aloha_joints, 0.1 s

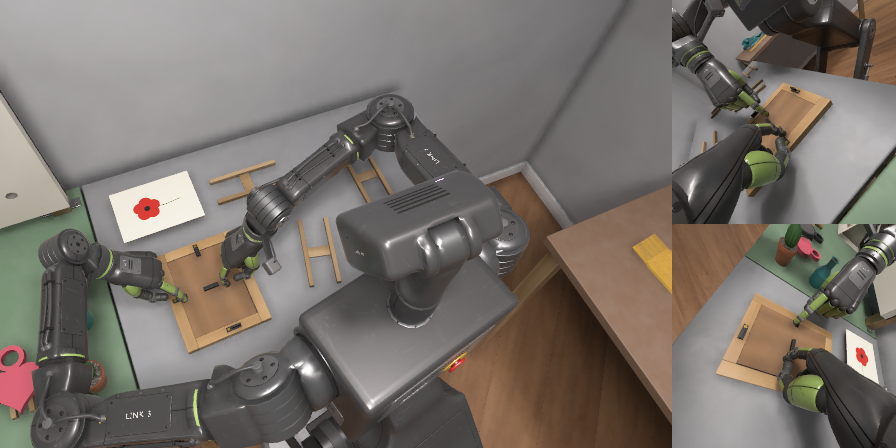R joints 85 10 -94 108 72 -70 37, 330 84 842, -13 -27 -95, 41 86 -30, 0, tips 33 78 95, 29 110 121, 5 40 64, -10 38 59, -22 38 54. L joints 53 57 -54 89 108 -94 -89, 406 284 824, -1 0 -100, 44 90 0, 0, tips 33 -78 95, 32 -111 121, 5 -40 64, -10 -38 58, -22 -37 55. Torso joints 352. Base. Camera -121 298 1908, 36 -34 -87, -58 -81 8
[0.924, 0.997, -0.935, 1.553, 1.885, -1.640, -1.549, 0.00, 0.033, -0.078, 0.095, 0.032, -0.111, 0.121, 0.005, -0.040, 0.064, -0.010, -0.038, 0.058, -0.022, -0.037, 0.055, 1.476, 0.166, -1.648, 1.886, 1.257, -1.229, 0.642, 0.00, 0.033, 0.078, 0.095, 0.029, 0.110, 0.121, 0.005, 0.040, 0.064, -0.010, 0.038, 0.059, -0.022, 0.038, 0.054, 0.352, 0.000, 0.000, 0.000]

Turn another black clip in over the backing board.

[0.935, 0.978, -0.936, 1.528, 1.874, -1.637, -1.544, 0.00, 0.032, -0.078, 0.095, 0.026, -0.114, 0.120, 0.005, -0.040, 0.064, -0.010, -0.038, 0.058, -0.022, -0.038, 0.055, 1.468, 0.125, -1.680, 1.830, 1.294, -1.266, 0.617, 0.00, 0.033, 0.078, 0.095, 0.032, 0.117, 0.119, 0.005, 0.040, 0.064, -0.010, 0.037, 0.059, -0.022, 0.038, 0.054, 0.351, 0.000, 0.000, 0.000]
